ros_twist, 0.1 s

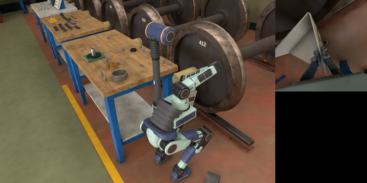R 412 319 388, 33 18 -93, -22 -94 -26, 2. Base. Camera -941 -1036 1730, 42 72 -55, 83 -56 -9

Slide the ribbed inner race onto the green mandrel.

twist: {linear: {x: -0.006, y: -0.023, z: 0.008}, angular: {x: -0.20, y: 0.05, z: -0.05}}
gripper: {position: 0.000}
cmd_vel: {linear: {x: 0.000, y: 0.000}, angular: {z: 0.00}}
